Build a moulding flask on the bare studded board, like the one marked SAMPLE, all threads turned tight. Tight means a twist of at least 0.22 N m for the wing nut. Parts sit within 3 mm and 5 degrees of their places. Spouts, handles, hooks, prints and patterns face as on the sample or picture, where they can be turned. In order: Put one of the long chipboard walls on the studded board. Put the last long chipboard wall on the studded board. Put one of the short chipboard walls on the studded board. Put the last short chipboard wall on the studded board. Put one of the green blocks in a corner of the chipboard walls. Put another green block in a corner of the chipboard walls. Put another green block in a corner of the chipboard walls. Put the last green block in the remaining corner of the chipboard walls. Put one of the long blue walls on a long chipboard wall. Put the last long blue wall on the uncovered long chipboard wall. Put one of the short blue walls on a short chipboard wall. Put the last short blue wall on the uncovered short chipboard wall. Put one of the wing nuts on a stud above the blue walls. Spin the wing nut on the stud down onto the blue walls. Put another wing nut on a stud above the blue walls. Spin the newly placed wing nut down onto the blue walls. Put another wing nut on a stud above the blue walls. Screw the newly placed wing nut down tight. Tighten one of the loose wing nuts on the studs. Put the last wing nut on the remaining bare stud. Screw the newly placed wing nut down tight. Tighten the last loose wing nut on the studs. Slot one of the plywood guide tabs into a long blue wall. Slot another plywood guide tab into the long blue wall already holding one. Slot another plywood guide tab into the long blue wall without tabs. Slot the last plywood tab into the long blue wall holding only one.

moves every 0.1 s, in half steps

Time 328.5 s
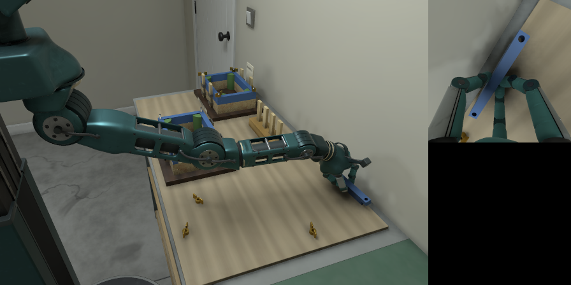C534 R599670432545589503416543466010t500475655i507504648m493504648e494621414

R500500500t500533483
Rt500532484i483490487m518490486
R500498500t500531484i484491487m517490487
R500492500t500531485i485491488e500492500
R500482500m516491488e500482500
R500472500t500530485e500472500
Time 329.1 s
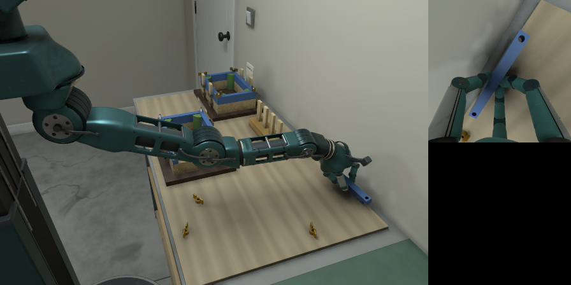C534 R600669432545589503416543466010t500475655i507504648m493504648e494619414

R500464500e499466501
R500456500i486492489e499464501
R499450501t500530486m515491489e499464501
R497454500e499462501
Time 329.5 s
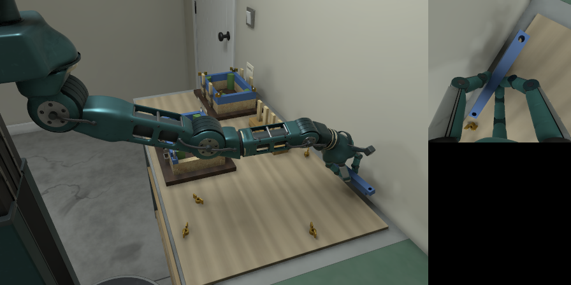C534 R600659432545589503416543466010t500475655i507504648m493504648e494611414

R499454499e499458501
R500456500e500456500
R500458500e500458500
R500460500e500460500
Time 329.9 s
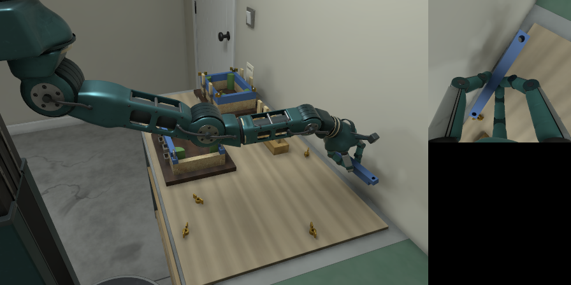C534 R599649432545589503416543466010t500475655i507504648m493504648e493602414

R500460500t500529486i487492490m514492489e500460500
R500460500e500460500
R500460500e500460500
R500462500e500460500
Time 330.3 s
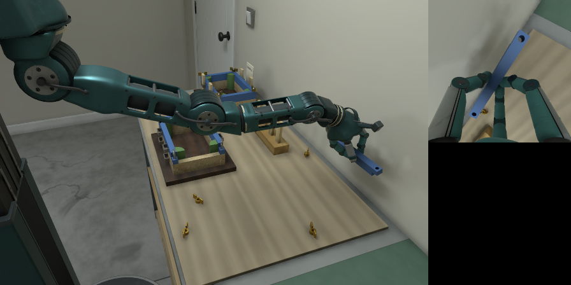C534 R599640432545589503416543466010t500475655i507504648m493504648e494593414

R500458500e500462500
R500458500e499462501
R499462499e500462500
R499462499e500460500
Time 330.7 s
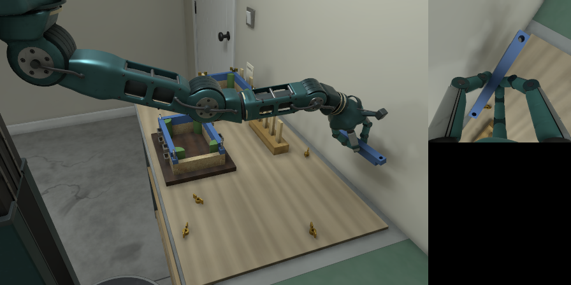C534 R599632432545589503416543466010t500475655i507504648m493504648e493584414

R500458500e500460500
R500460500e500460500
R500462500e500460500
R500462500e500460500
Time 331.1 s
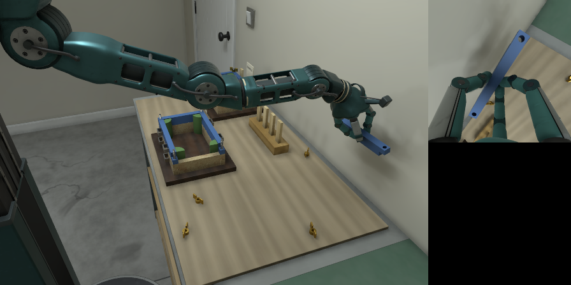C534 R599624432545589503416543466010t500475655i507504648m493504648e494575414

R500458500e499462501
R500460500e499462501
R500462500e499462501
R500462500e499462501
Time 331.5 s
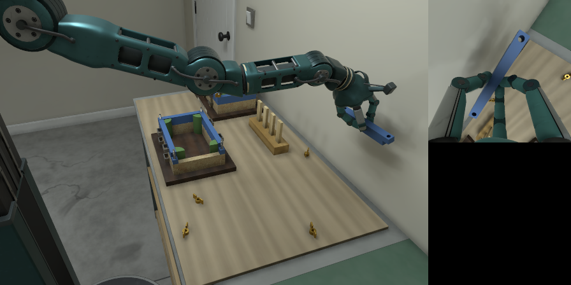C534 R600614432545589503416543466010t500475655i507504648m493504648e494567414

R500462500e499462501
R500466500e499462501
R500474500e500462500
R500482500e500470500
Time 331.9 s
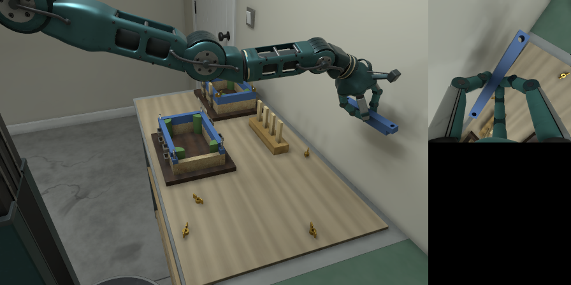C534 R600607432545589503416543466010t500475655i507504648m493504648e494558414

R497492500e500488503
hold
R500498500
hold
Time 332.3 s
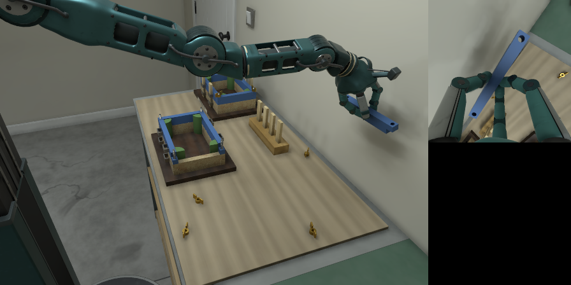C534 R599606432545589503416543466010t500475655i507504648m493504648e494557414

hold
R493496502496494502500
R482496505494486503500
R461500507492476506500
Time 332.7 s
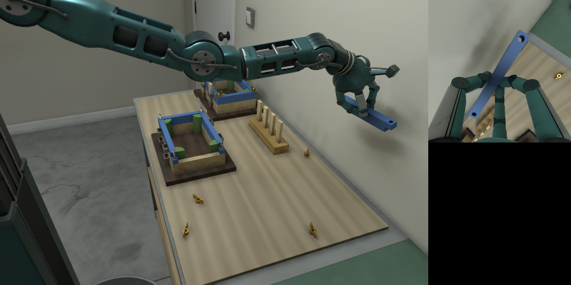C534 R598606432544590503418541461010t500475655i507504648m493504648e492559414

R440504510489470506500
R421508515489468506500
R409512516488466508500
R402514518488466508500
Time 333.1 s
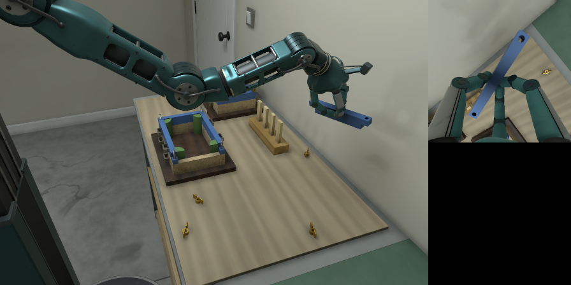C534 R579608436538592505430532436010t500475655i507504648m493504648e483576412

R397516520490466507500
R397518520490466507500
R399520518490466507500
R397520520492466509500
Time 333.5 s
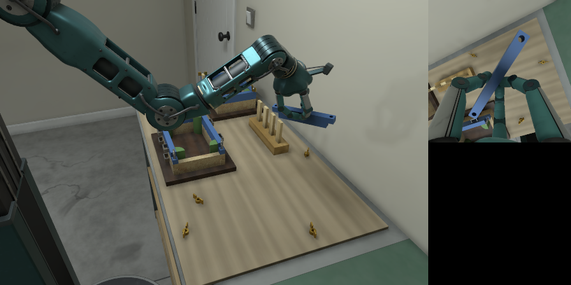C534 R556612440533594507448524418010t500475655i507504648m493504648e471589411

R397522520492466509500
R399524521493468507500
R397524520493468507500
R397526520493466507500
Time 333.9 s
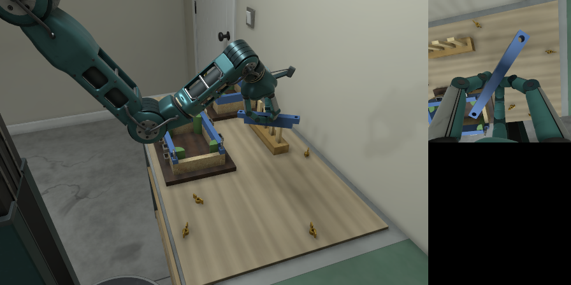C534 R534617444527596509469517407010t500475655i507504648m493504648e459597411

R400528520495466506500
R400530520495468506500
R400532520496466507500
R402534518496466507500
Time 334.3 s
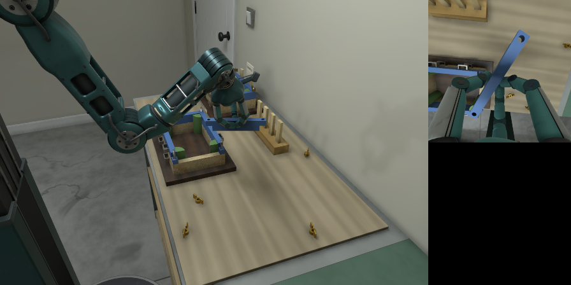C534 R512624449521597512493513401010t500475655i507504648m493504648e446604410

R403536519496466507500
R407542518497464506500
R414546516497464506500
R431548513499466504500
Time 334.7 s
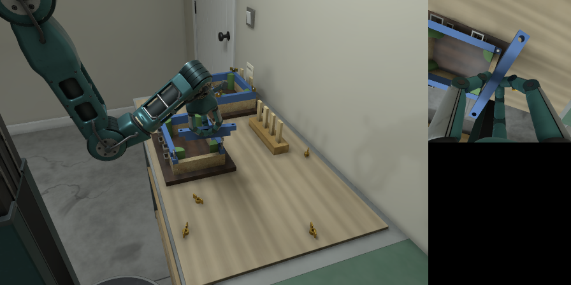C534 R492633453514598513519511402010t500475655i507504648m493504648e433608408

R451548509499470504500
R470544505499480504500
R490534502500490503500
R499520501500496500500
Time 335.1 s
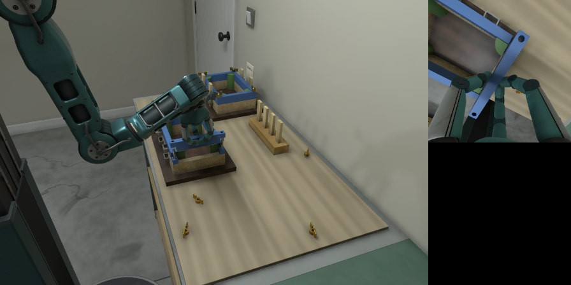C534 R486642454510598515532511406010t500475655i507504648m493504648e428609407

R500506500500498500500
hold
hold
R501504499
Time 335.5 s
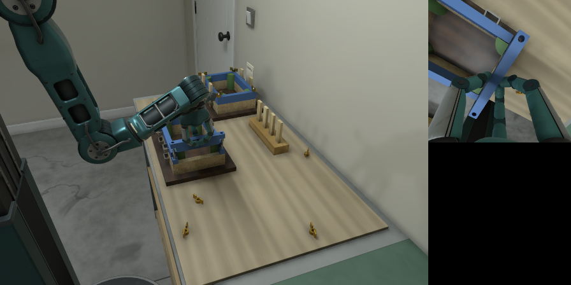C534 R486642454510598515533511406010t500475655i507504648m493504648e428609407

R501508499501500501500
R500510500
R500510500
R500512497503500500500
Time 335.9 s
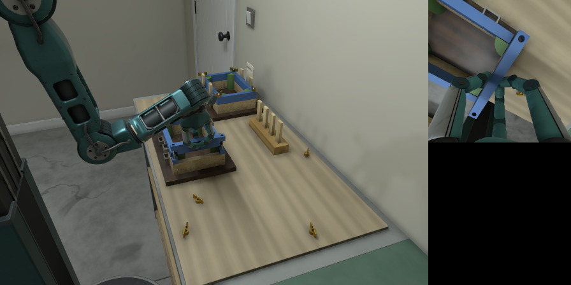C534 R486645454509598516533512406010t500475655i507504648m493504648e428609406

R500516497504502501500
R499520499504502501500
R500520500501500501500
R501518499
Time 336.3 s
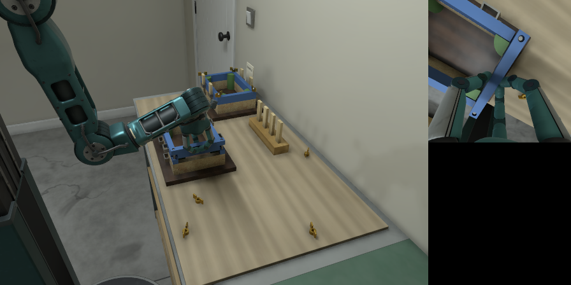C534 R486649454508598518532514406010t500475655i507504648m493504648e426609406

R501516499
R500510500
hold
hold
hold
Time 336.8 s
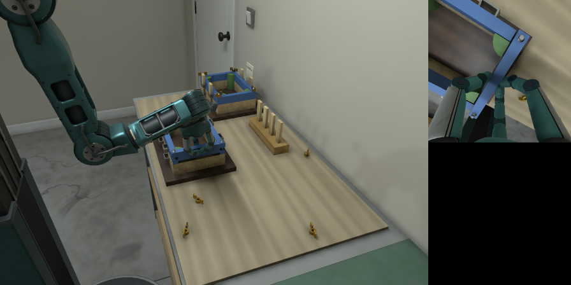C534 R486651454508598518532514406010t500475655i507504648m493504648e426609406

R499506499499500499500
R499512499497500497500
R499514499
R499510499m514492490
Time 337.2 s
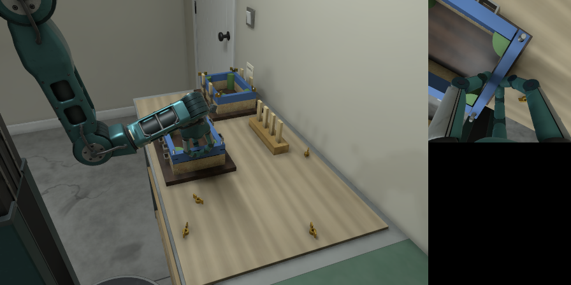C534 R486653454510598516532512406010t500475655i507504648m493504648e425609405

Rt500521490i494496495m507496495
Rt500507495i508504501m493504501
Rt500497497i517510504m483510504
Rt500496498i519511505m480511505
